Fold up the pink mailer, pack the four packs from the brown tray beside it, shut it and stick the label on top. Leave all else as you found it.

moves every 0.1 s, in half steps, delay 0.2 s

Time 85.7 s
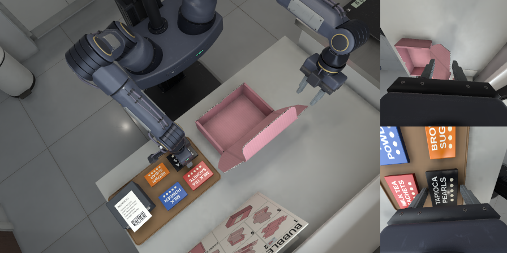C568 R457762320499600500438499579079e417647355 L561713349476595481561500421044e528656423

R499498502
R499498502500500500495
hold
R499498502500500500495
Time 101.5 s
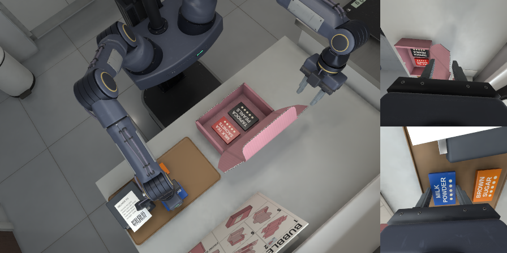C568 R450762283500600500439500579059e415664342 L561713349476595481561500421044e528657423

R499492502
R499456502
R501416504498502499500
R508396521498512499500
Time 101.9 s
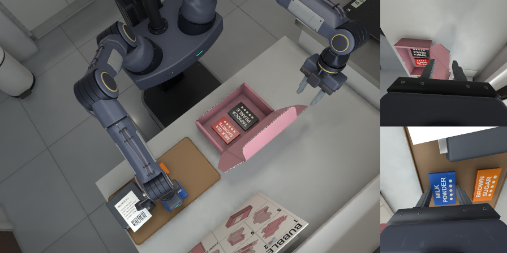C568 R450762283500600500439500579059e415664342 L561713349476595481561500421044e528657423

R519408543500524500500
R535432566502542501500
R546460584502556501500
R549480595500564500500
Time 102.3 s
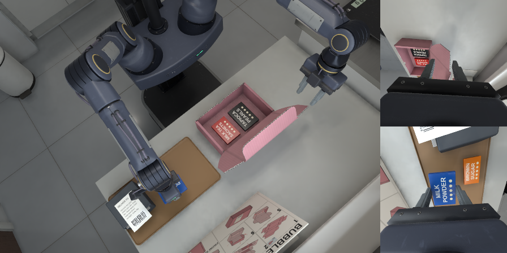C568 R452743288500600499449501586059e413654349 L561713349476595481561500421044e528657423

R551488598500564500500
R552490594500562500500
R556490593502562501500
R565490592500558500500
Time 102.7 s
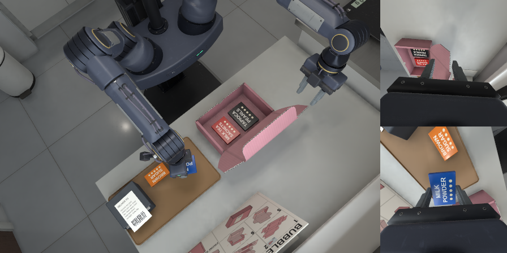C568 R463739307500600499490501599059e416644359 L561713349476595481561500421044e528657423

R571492585500552500500
R577494578500546500500
R579496573500542500500e556498531
R581496571501538498500e560500532
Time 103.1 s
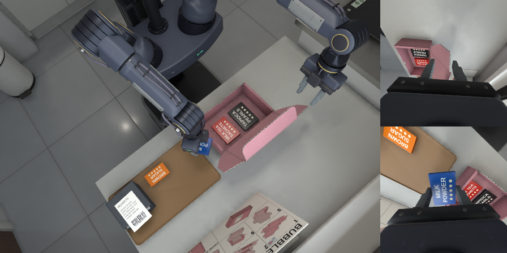C568 R476737325500600499529501596059e423639367 L561713349476595481561500421044e528657423

R585496572501538498500
R584496570501538498500
R584498570500538500500
R582502569500538500500
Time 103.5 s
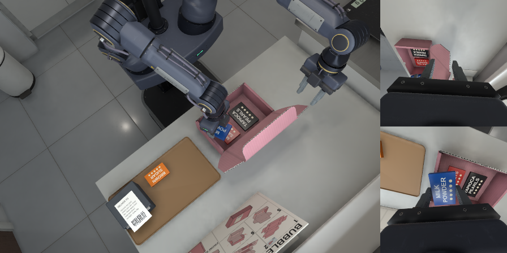C568 R494737339500600500554500584059e434638374 L561713349476595481561500421044e528657423

R580512569500536500500
R565540556501528498500
R547568540501520498500
R527584522
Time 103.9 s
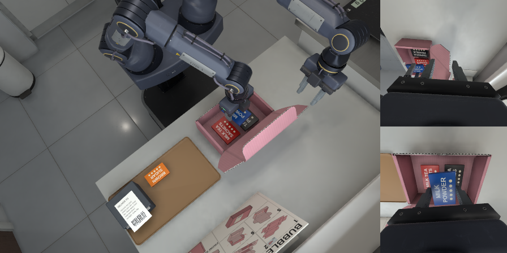C568 R510739353499600500574501567059e447641381 L561713349476595481561500421044e528657423

R512582510
R501564504
R498540501
R498518501
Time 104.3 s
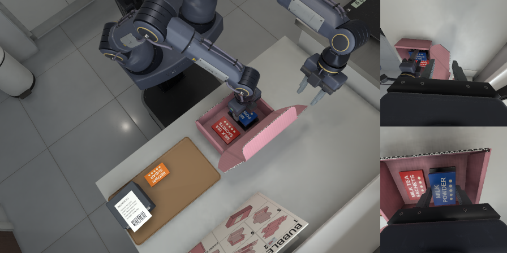C568 R516755357500600500578500563059e457648382 L561713349476595481561500421044e528657423

R498508501500502500518
hold
hold
hold
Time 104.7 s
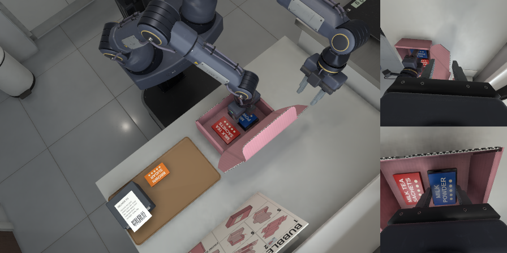C568 R516759357500600500578500562059e459651381 L561713349476595481561500421044e528657423

R498500499
hold
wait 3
R498454501
R494412498498496499495
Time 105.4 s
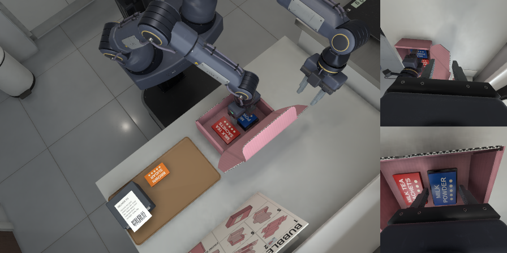C568 R516759357500600500579500562077e459651381 L561713349476595481561500421044e528657423

R478394490498488499500
R455410477500476500500
R430440461502462501500
R412472452502450501500
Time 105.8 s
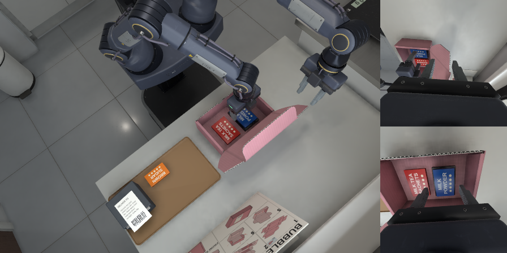C568 R514746356500600499576500565077e453645382 L561713349476595481561500421044e528657423

R403492447499446502495
R400498444499444502500
R403500445500444500500
R402500445500444500500
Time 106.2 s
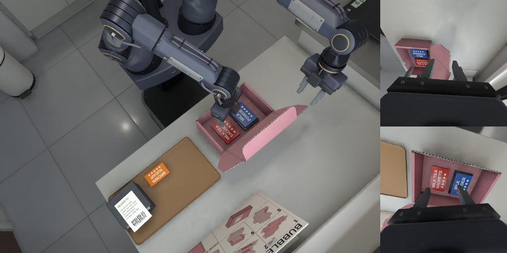C568 R498738347500600500552500585067e438638377 L561713349476595481561500421044e528657423

R402500445500444500500
R402500443499444502500
R407500440499448502500
R408502438500450500500
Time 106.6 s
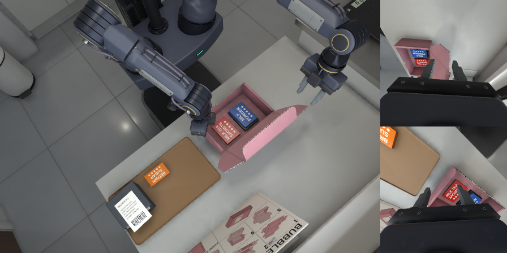C568 R478738335500600500515500599067e423636371 L561713349476595481561500421044e528657423

R409504434500450500500
R409504432500452500500
R409504432500454500500
R413506433500454500500
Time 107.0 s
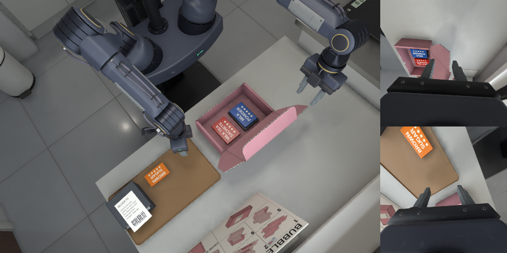C568 R459739323500600500479500598067e411637367 L561713349476595481561500421044e528657423

R415514434499454502500
R422524440499458502500
R447540460498472499500
R474550482498486499500
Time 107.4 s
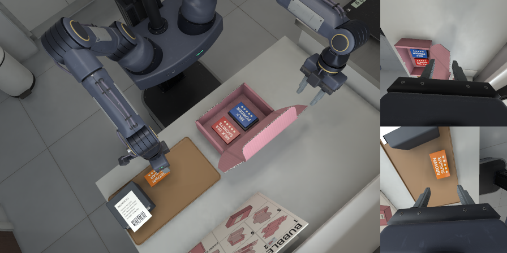C568 R441741308500600500449500586067e403640363 L561713349476595481561500421044e528657423

R494536498
R499514502
hold
hold
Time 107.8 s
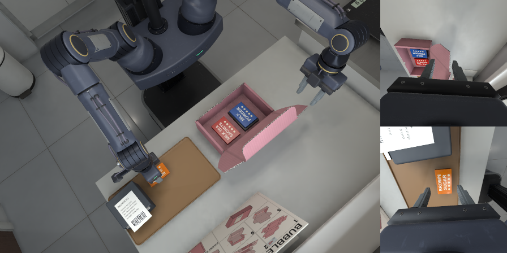C568 R434749303500600500438500578067e402644357 L561713349476595481561500421044e528657423

hold
R499528502500502500500
R499556504
R497564503
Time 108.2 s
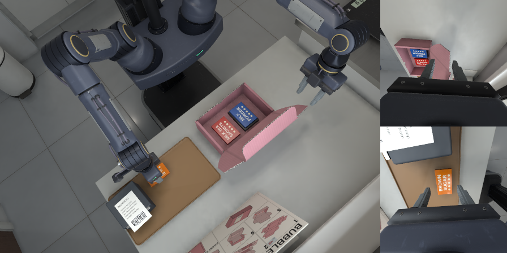C568 R434750303500600500438500578067e402644357 L561713349476595481561500421044e528657423

R498548501500500500495
R499528502
R499512502
hold
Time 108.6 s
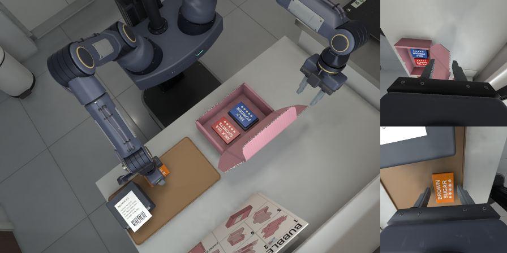C568 R434762303500600500438500579067e404649353 L561713349476595481561500421044e528657423

R499498502500500500495
hold
R501498502500500500495
hold
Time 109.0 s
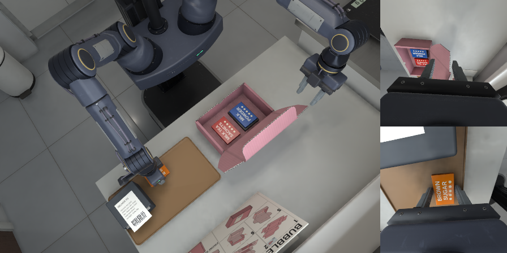C568 R434762303500600500438500579057e404650352 L561713349476595481561500421044e528657423

R499498502498500499495
R499498502
R499498502500500500495
hold
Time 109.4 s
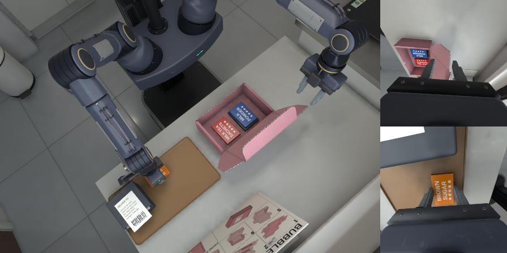C568 R434762303500600500438500579049e404650352 L561713349476595481561500421044e528657423

R499498502500500500495
R499490502
R499456502
R503416505500502500500
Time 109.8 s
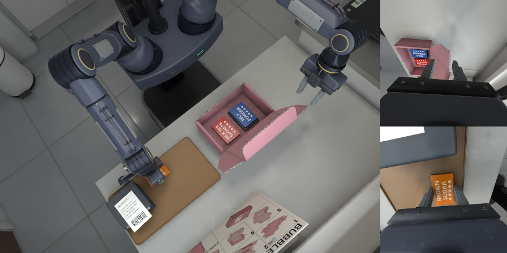C568 R434762303500600500438500579049e404650352 L561713349476595481561500421044e528657423

R516398515500512500500
R533408528500524500500
R556436545500540500500
R573460558500554500500
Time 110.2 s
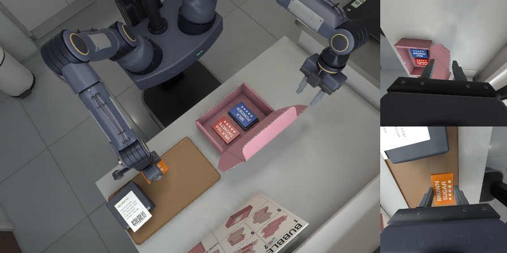C568 R436747305500600500443500582049e402644358 L561713349476595481561500421044e528657423

R581480567500558500500
R586486571500562500500
R584490568500562500500
R587490567500564500500
